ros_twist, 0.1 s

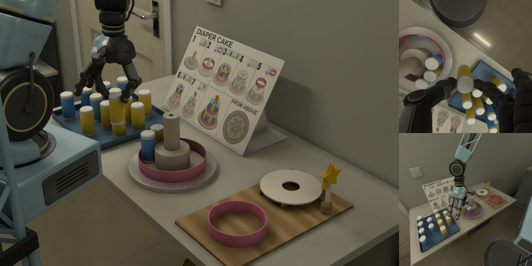R 532 181 203, -1 6 -100, -23 97 6, 33, tips 0 -30 175, 30 101 174, 0 26 177, -30 101 174. Base. Camera -499 -827 839, 72 51 -47, 57 -82 0

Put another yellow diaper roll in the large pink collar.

twist: {linear: {x: -0.049, y: -0.215, z: 0.044}, angular: {x: 0.04, y: 0.00, z: -0.15}}
gripper: {position: 0.018}
thumb: {thumb_x: 0.000, thumb_y: -0.010, thumb_z: 0.003}
index: {index_x: 0.000, index_y: -0.019, index_z: 0.004}
middle: {middle_x: 0.000, middle_y: 0.000, middle_z: 0.000}
ring: {ring_x: 0.000, ring_y: -0.014, ring_z: 0.004}
cmd_vel: {linear: {x: 0.000, y: 0.000}, angular: {z: 0.00}}
